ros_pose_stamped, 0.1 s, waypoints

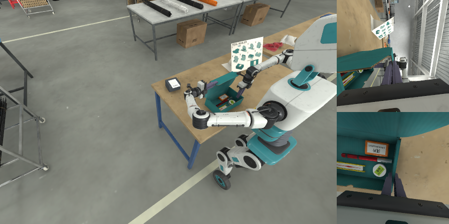R 370 -132 842, 0 0 -100, -1 -100 0, 9. L 475 106 1025, -2 -100 0, 12 0 99, 2. Base. Camera -42 863 1721, 53 -34 -78, -54 -84 -1
right_pose: {position: {x: 0.3705, y: -0.1317, z: 0.8424}, orientation: {x: 1.000, y: -0.007, z: 0.001, w: 0.001}}
right_gripper: {position: 0.0085}
left_pose: {position: {x: 0.4753, y: 0.1061, z: 1.0255}, orientation: {x: 0.706, y: 0.035, z: -0.048, w: 0.706}}
left_gripper: {position: 0.0018}
base: {forward: 0.0000, left: 0.0000, turn_left: 0.000}

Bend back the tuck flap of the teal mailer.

right_pose: {position: {x: 0.3708, y: -0.1312, z: 0.8426}, orientation: {x: 1.000, y: -0.001, z: 0.004, w: 0.002}}
right_gripper: {position: 0.0000}
left_pose: {position: {x: 0.4697, y: 0.1069, z: 1.0355}, orientation: {x: 0.697, y: 0.124, z: -0.137, w: 0.693}}
left_gripper: {position: 0.0000}
base: {forward: 0.0003, left: 0.0000, turn_left: 0.001}
